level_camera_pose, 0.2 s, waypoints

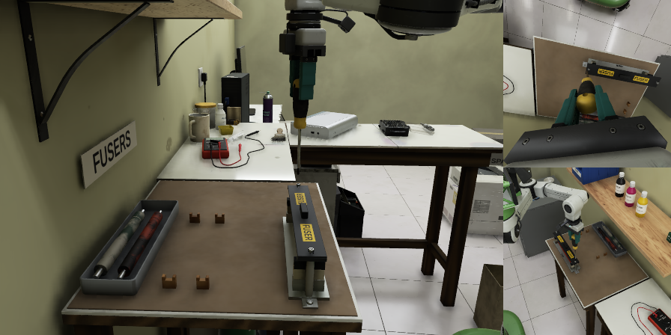R 102 115 860, 0 100 0, 34 0 -94, 31. Base. Camera 398, 0 31 95, 100 0 0
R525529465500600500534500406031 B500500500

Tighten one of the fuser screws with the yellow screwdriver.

R526531461500600500551500414021
